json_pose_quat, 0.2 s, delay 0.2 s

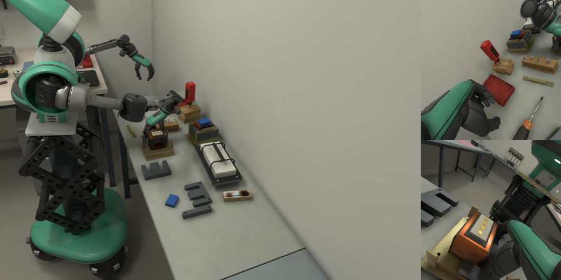R 414 -52 49, -3 -13 -99, -99 -16 5, 34, tips 15 23 124, 23 72 126, 6 72 125, -10 43 56, -22 42 51. L 407 320 193, 1 0 -100, -96 30 -1, 29, tips 15 -25 124, 21 -69 126, 4 -69 125, -12 -70 122, -28 -72 109. Base. Camera 262 -1344 1005, 26 76 -59, 96 -26 8
{"right": {"position": [0.414, -0.052, 0.049], "rotation": [0.059, 0.760, -0.646, 0.032], "gripper": 0.034, "thumb": [0.015, 0.023, 0.124], "index": [0.023, 0.072, 0.126], "middle": [0.006, 0.072, 0.125], "ring": [-0.010, 0.043, 0.056], "little": [-0.022, 0.042, 0.051]}, "left": {"position": [0.407, 0.320, 0.193], "rotation": [0.004, -0.593, 0.805, -0.002], "gripper": 0.029, "thumb": [0.015, -0.025, 0.124], "index": [0.021, -0.069, 0.126], "middle": [0.004, -0.069, 0.125], "ring": [-0.012, -0.070, 0.122], "little": [-0.028, -0.072, 0.109]}, "base": [0.000, 0.000, 0.000]}

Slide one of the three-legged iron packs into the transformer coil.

{"right": {"position": [0.414, -0.052, 0.045], "gripper": 0.037, "thumb": [0.015, 0.022, 0.124], "index": [0.023, 0.074, 0.126], "middle": [0.006, 0.074, 0.125], "little": [-0.021, 0.041, 0.051]}, "left": {"position": [0.406, 0.320, 0.193], "gripper": 0.030, "little": [-0.027, -0.072, 0.109]}}
